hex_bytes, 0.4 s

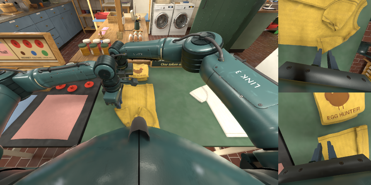R -85 393 430, 3 98 18, 100 -3 -1, 18. L -96 382 247, 4 100 -1, -9 0 -100, 18. Base. Head 0 50. Camera 463, 0 77 64, 100 0 0

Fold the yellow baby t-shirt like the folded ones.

7FB7A282E8617E5815C8C7A47EC8217F9782514C8A800800800800800
